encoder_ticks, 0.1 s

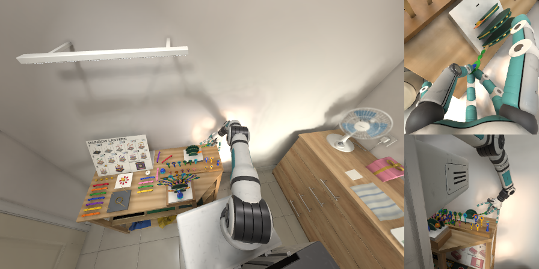R joints 25 88 44 39 63 -34, 704 -142 81, 10 57 -82, 97 -22 -3, 2, tips 0 -8 147, 99 -32 140, 6 7 147, -7 7 147, -99 -32 140. Torso joints 873. Base. Camera 19 159 1038, 63 -22 -74, -32 -95 0
2329,3051,2552,2486,2770,1660,2,0,-8,147,99,-32,140,6,7,147,-7,7,147,-99,-32,140,873,0,0,2048

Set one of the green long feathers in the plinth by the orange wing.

2321,3052,2554,2491,2762,1663,0,0,-4,145,99,-32,140,3,4,144,-2,3,144,-100,-32,139,873,0,0,2048
